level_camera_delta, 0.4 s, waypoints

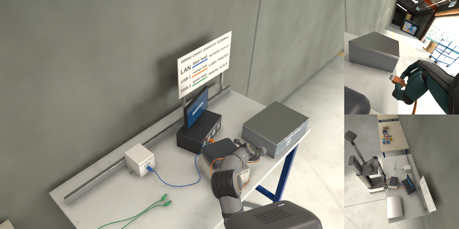R 356 1089 977, -1 92 39, 95 -12 30, 6, tips 16 26 91, 15 50 93, 5 38 53. Base. Camera 1219, -3 64 77, 100 4 0

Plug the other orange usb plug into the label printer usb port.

R450560389493499509494t502523484i505477482m500500500
